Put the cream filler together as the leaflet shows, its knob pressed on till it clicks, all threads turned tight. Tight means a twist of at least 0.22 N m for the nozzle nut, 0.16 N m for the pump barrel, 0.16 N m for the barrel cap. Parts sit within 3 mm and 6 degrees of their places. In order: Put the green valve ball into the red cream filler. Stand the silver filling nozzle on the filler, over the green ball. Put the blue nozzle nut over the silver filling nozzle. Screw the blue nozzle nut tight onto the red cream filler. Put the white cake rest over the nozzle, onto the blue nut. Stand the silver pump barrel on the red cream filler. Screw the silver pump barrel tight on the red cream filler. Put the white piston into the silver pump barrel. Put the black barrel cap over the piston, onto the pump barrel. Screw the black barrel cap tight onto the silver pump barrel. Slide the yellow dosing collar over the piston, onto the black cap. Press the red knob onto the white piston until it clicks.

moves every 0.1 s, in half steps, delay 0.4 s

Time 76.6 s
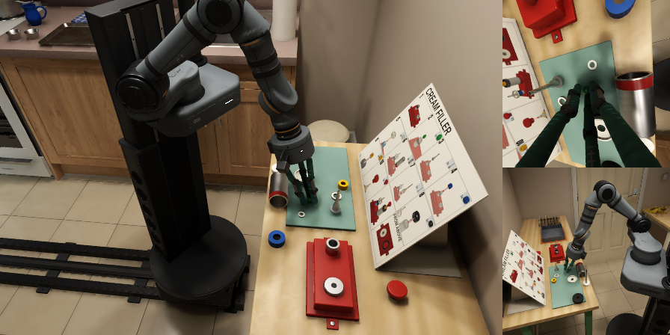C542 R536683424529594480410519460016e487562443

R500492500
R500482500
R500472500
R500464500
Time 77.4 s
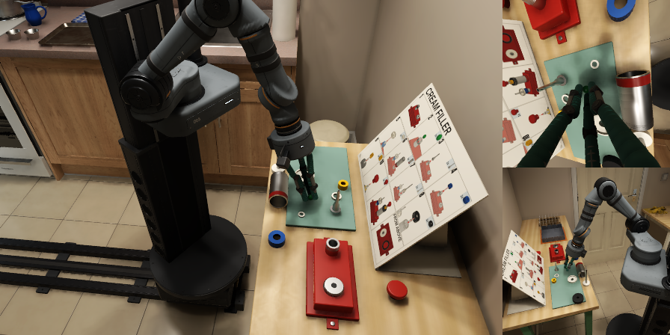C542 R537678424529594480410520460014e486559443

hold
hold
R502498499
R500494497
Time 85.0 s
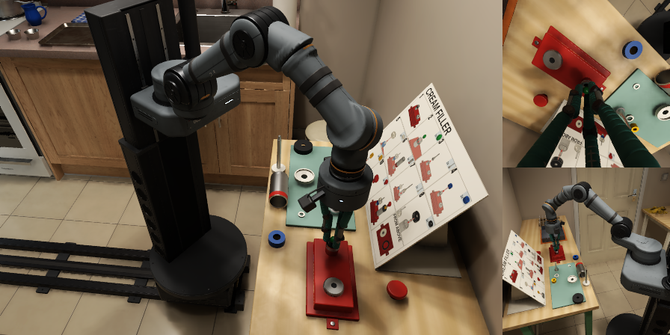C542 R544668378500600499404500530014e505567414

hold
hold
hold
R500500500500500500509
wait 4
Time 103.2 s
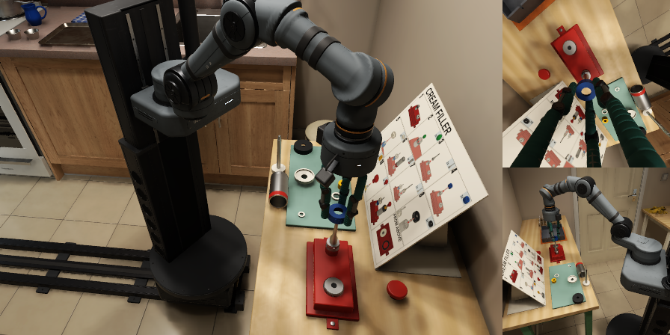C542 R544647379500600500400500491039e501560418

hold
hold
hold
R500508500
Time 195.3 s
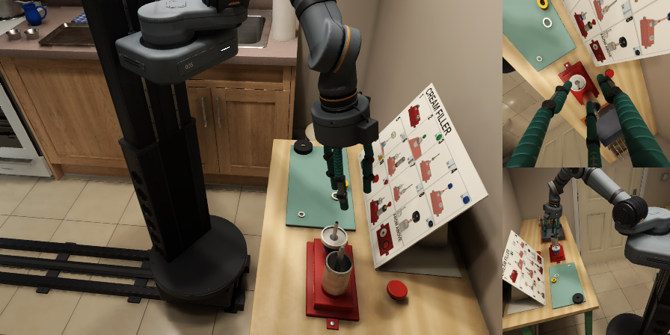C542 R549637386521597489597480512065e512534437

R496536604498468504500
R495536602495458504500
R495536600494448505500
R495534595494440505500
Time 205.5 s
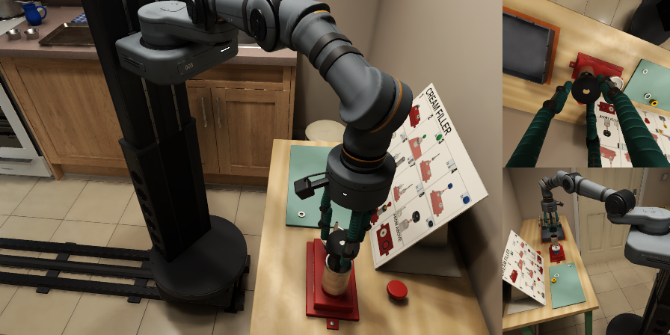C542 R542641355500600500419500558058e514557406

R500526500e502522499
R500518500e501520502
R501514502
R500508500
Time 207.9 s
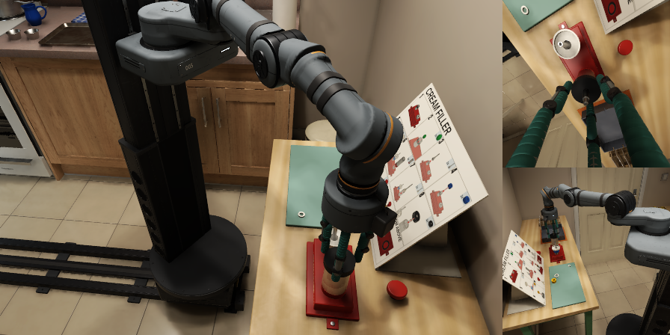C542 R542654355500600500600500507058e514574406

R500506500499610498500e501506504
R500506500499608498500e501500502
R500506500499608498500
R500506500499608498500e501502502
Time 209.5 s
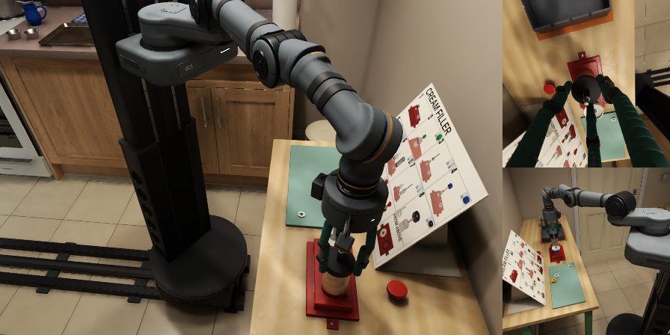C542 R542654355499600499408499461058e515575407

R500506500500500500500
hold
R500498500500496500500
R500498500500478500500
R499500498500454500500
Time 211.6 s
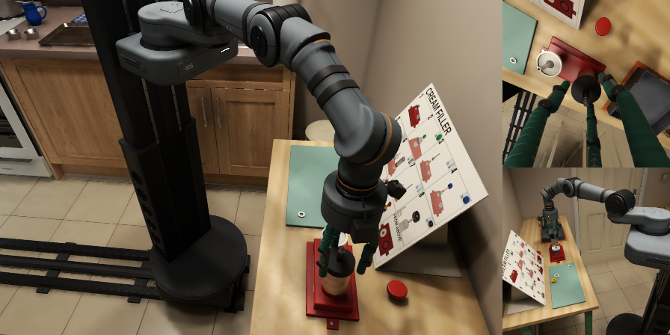C542 R542655355500600500594500466068e513562403

R500500500500414500500
R500500500500440500482
R500500500500468500500
hold
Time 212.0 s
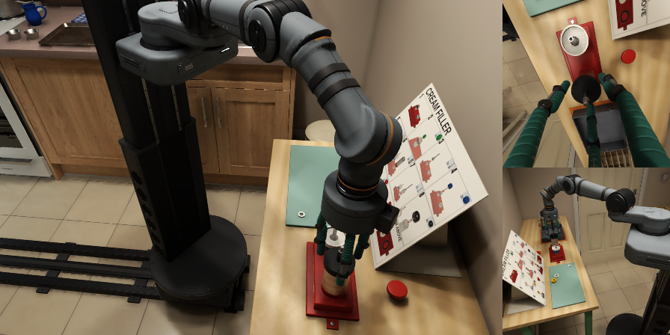C542 R542654355500600500588500547068e513559401

R500500500500498500500
R500500500
hold
R500500500500506500500
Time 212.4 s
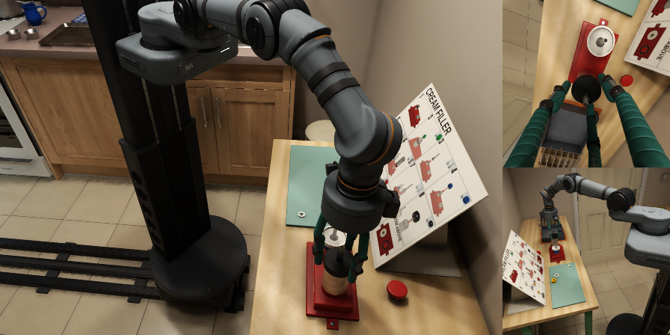C542 R542654355500600500557500582062e512558400

R500500500500528500504e506508508
R500500500500554500500
R500500500500580500500
R500500500500598500500
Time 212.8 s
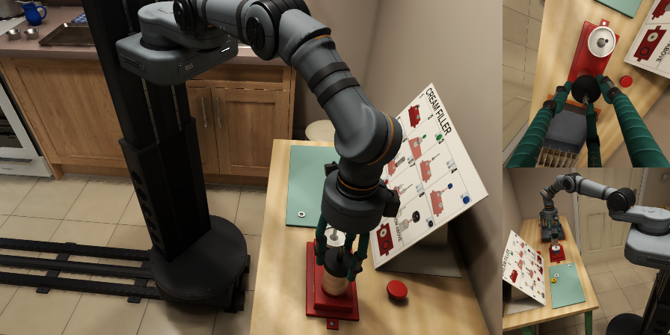C542 R542654355500600500556500583058e512558400

R500500500500606500500
R500500500500608500500
R500500500500608500500
R500500500500608497500
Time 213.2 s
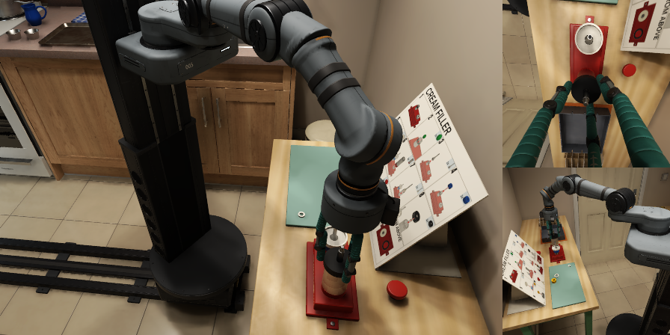C542 R542654355500600500582500557058e513559401

R500500500500608497500
R500500500500608500500
R500500500499608498500e504522509
R500500500500608497500
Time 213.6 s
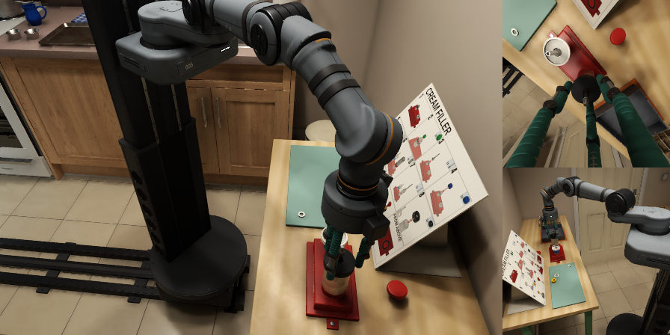C542 R542654355500600500598500480058e514562403

R500500500499608498500
R500500500499608498500
R500500500500608497500
R500500500499608498500
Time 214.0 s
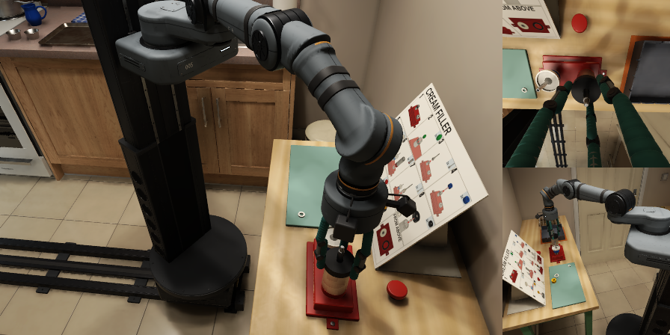C542 R542655355500600500553500415058e514565405

R500500500499608498500
R500500500499606498500
R500500500499590498500
R500500500499568498500e499522508
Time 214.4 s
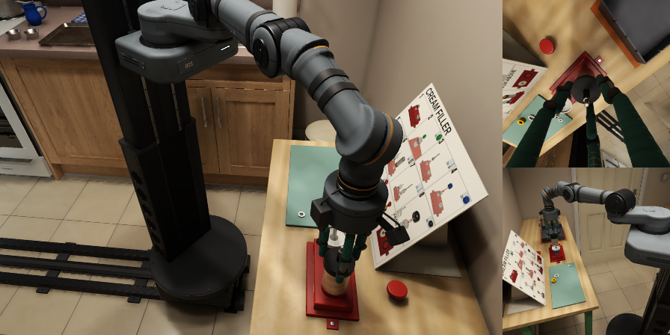C542 R542655355499600500475500403058e514569406

R500500500499540498500
hold
hold
hold
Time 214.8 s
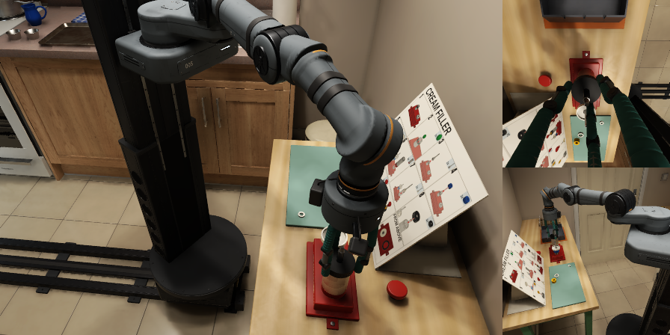C542 R542655355499600500415500447058e514572406

R500500500499498498510
hold
hold
hold
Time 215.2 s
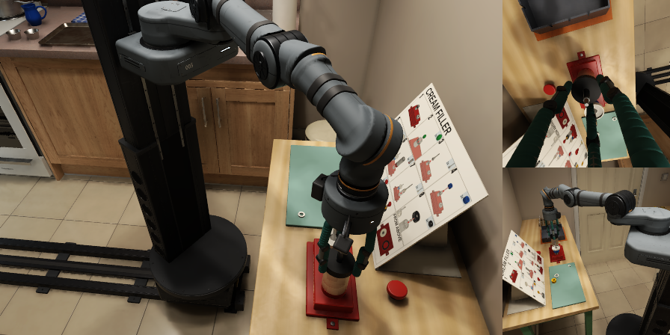C542 R542655355499600500407500463058e514575406

hold
hold
R499500498500488500500
R499500498500468500500
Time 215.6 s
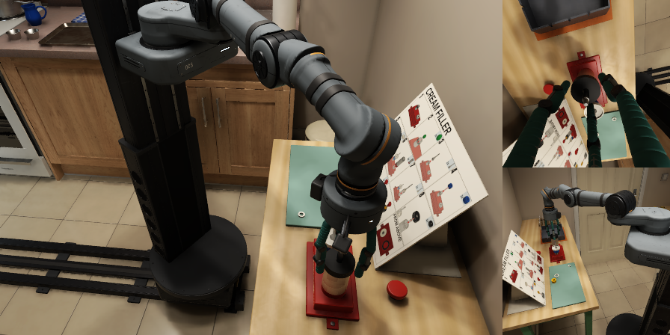C542 R542655355500600500407500462068e514575407

R500500500500440500500
R500500500498410501500
R502498499498394501500
R501500502500390500500
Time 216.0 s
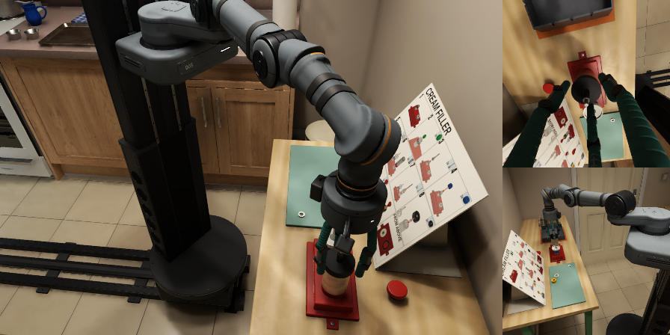C542 R542655355500600500410500456068e514574407

R500500500500390500500
R499500498500390500500
R502498499500388500500e498484494
R500500500500390500500
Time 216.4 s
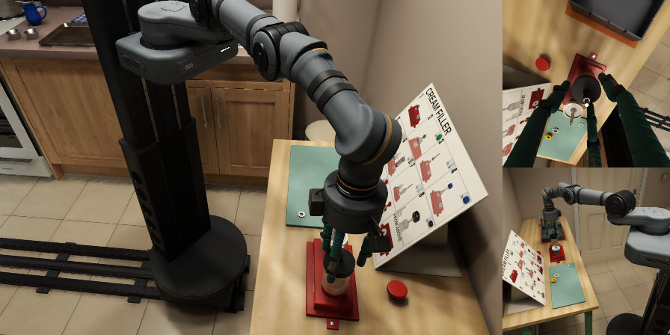C542 R542655355500600500458500409068e514571406

R500500500500390500500
R497500500500390500500
R500500500500388500500
R500500500500390500500
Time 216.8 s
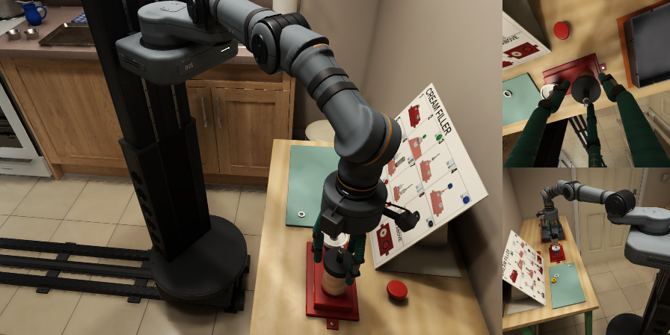C542 R542655355500600500539500408068e514567405

R500500500500390500500
R500500500500390500500e498494497
R500500500500390500500
R501500502500388500500
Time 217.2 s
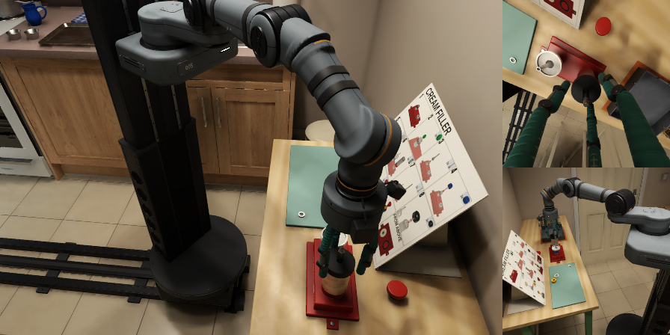C542 R542655355500600500594500466068e514563403

R500500500500402500500
R500500500500426500500
R500500500500454500483
R501500502500480500500
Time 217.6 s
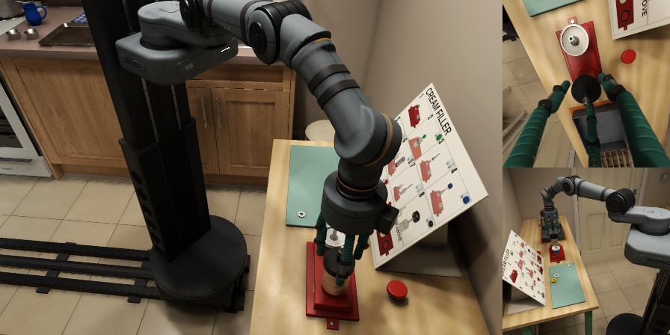C542 R542655355500600500589500547068e513561402

hold
R499500498500500500500
hold
hold
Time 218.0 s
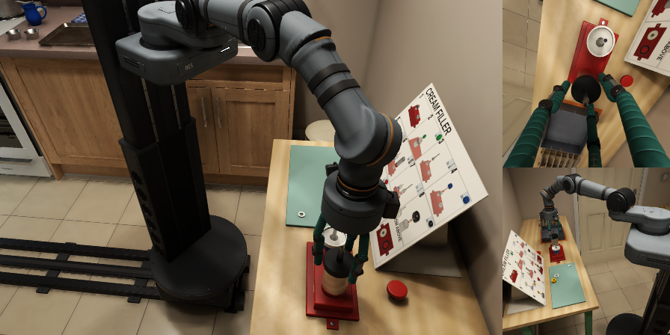C542 R542655355500600500556500583064e512559401

hold
R502500499500500500504
R502500499500514500500
R500500500500540500500
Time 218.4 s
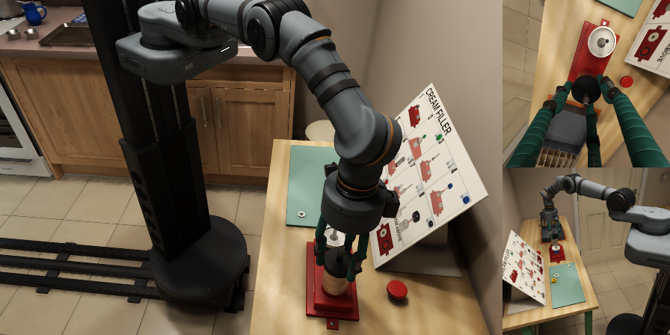C542 R542655355500600500556500583058e512559401

R500500500500568500500
R500500500500590500500
R500500500500602500500
R500500500502606499500
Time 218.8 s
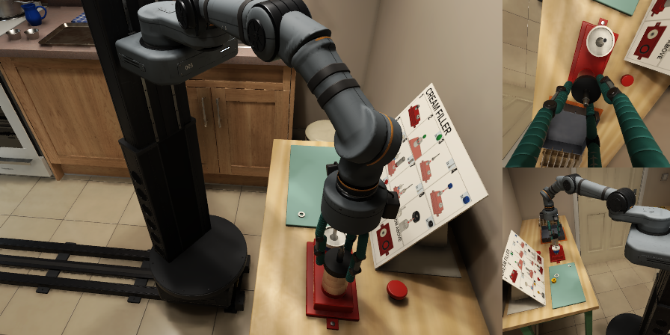C542 R542655355500600500562500578058e512559401

R500500500500606497500
R500500500499606498500
R500500500502606499500e500518510
R499500498500606497500
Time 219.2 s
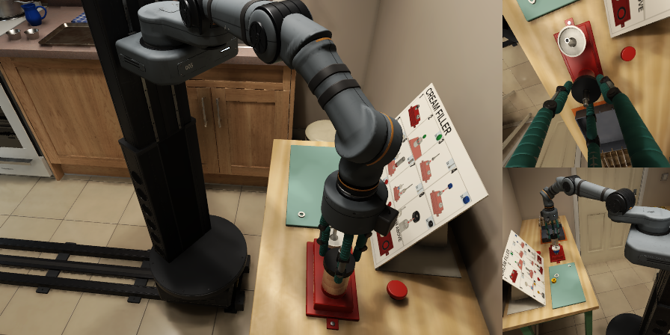C542 R542655355500600500598500521058e513560402

R499500498499606498500
R499500498499606498500
R499500498499606498500
R499500498499606498500e502522506
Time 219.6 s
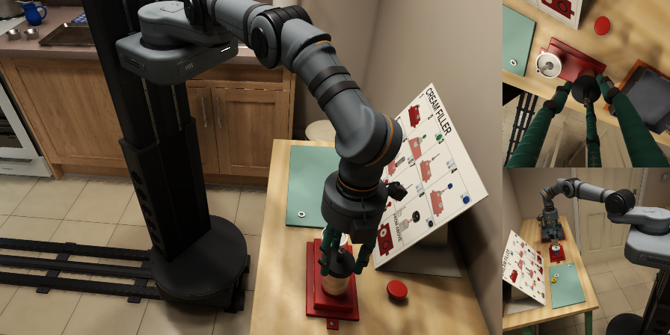C542 R542655355500600500584500445058e514563403

R499500498499606498500
R500500500499606498500
R500500500499606498500
R500500500499606498500
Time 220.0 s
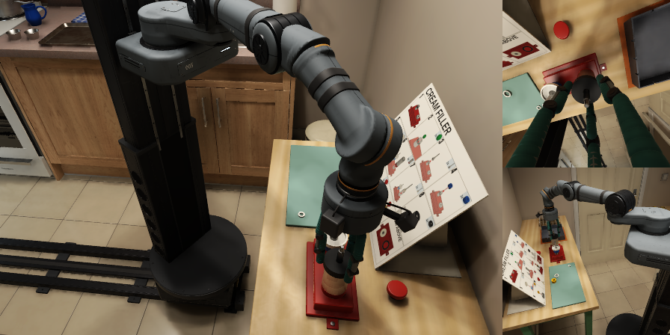C542 R542655355500600500519500402058e514566405

R500500500499596498500
R500500500499578498500e499520508
R500500500499556498500
R498500501499538498500
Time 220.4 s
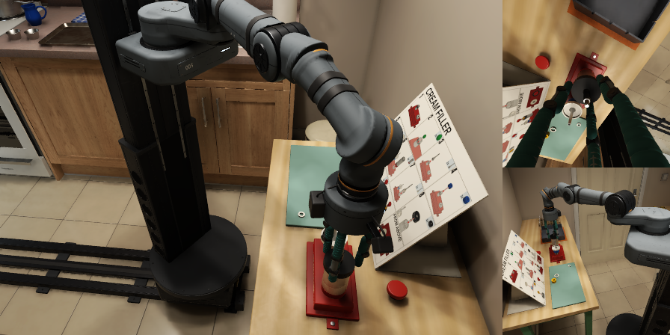C542 R542655355499600500444500417058e514571406

R498500501500526500500
R500500500
R500500500500510500500
hold
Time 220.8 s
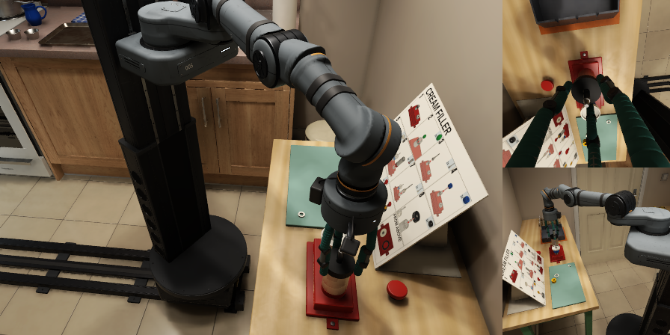C542 R542655355500600500411500454059e514574406

hold
R500500500500506500513
hold
hold
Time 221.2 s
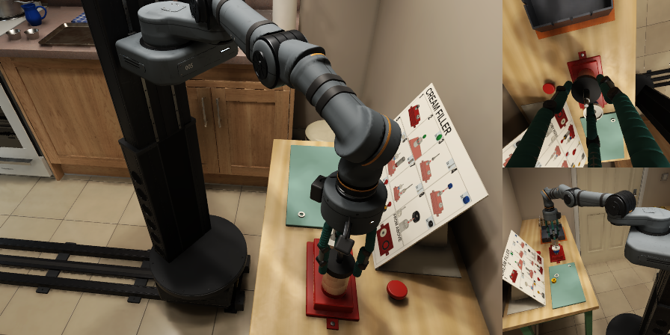C542 R542655355500600500409500460058e514575406

hold
R500500500
hold
hold
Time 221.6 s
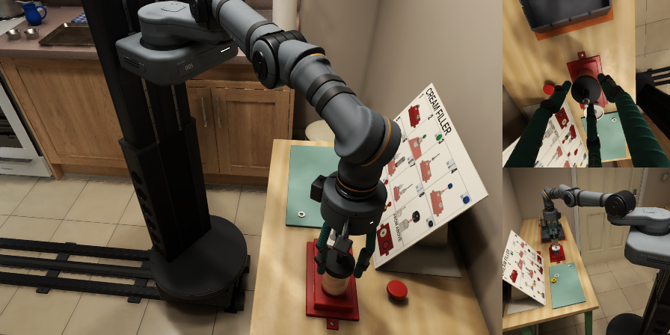C542 R542655355500600500408500462067e514575406

hold
R500496500
R500490500
R500478500
R500466500
R500450500
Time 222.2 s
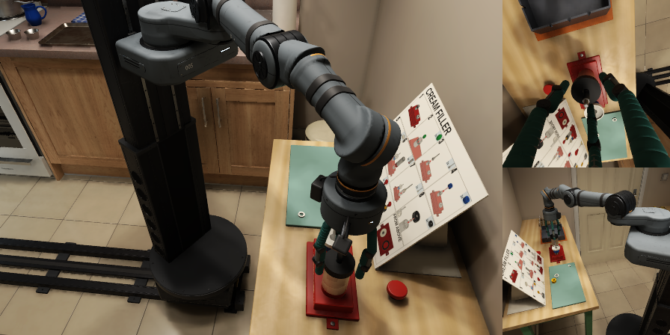C542 R542655355500600500407500462071e514575406

R501442504500498500500
R502444513499494498500
R506454525497488500500
R513472545493476497500
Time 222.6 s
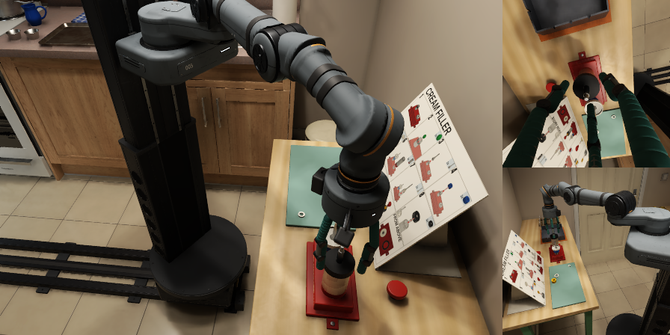C542 R542650355500600500407500462071e514572407

R518490563491462494470
R520504572486448495500
R518514573482436496500e494506605
R518520573482428496500e485512602
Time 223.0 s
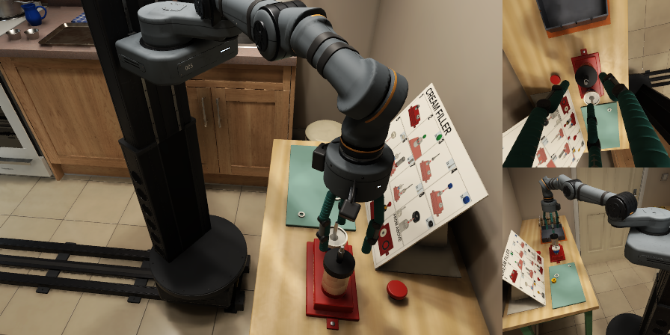C542 R543638358502600498410500456071e515563411

R517524572482424498500
R517528572481422501500
R517530572484422504500
R519532575487424507500
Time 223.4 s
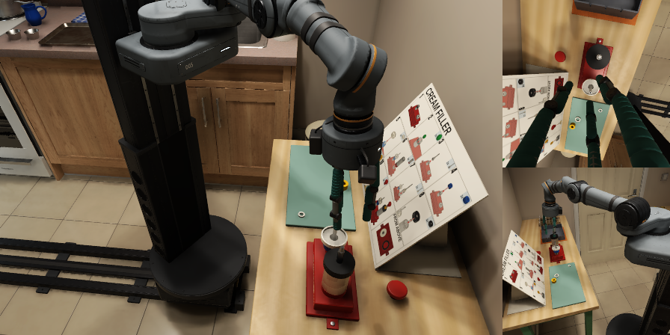C542 R547640374510599489436498423052e515561432

R520536579490430510500
R522540588494442509500
R525544596497454507500e499516553
R524546598503470508500e506518550
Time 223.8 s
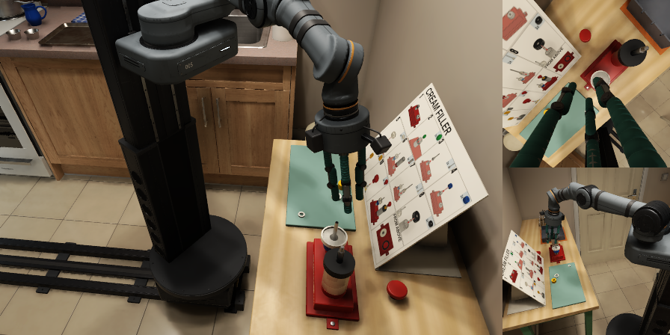C542 R551646389517597484489485402041e510563450

R523548600508482511500
R523550597512490516500
R523554597514492519500
R520552582511494519500
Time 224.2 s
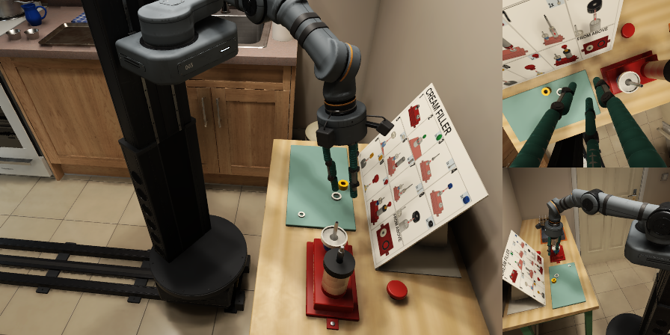C542 R556655409518598487530482406041e509565462

R515550568509494516500
R510542547506496508500
R505534528504496505500
R502522513
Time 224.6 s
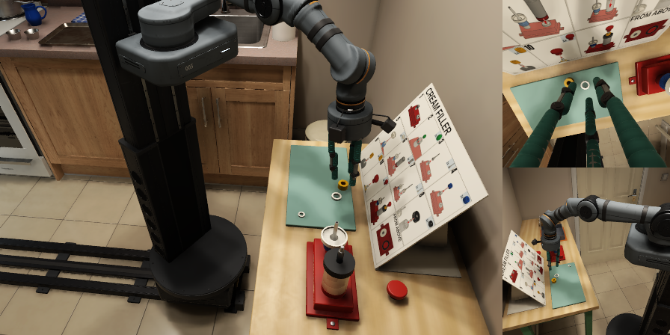C542 R561666429507600496539494408041e516569470

R501512504
R501504502
hold
hold
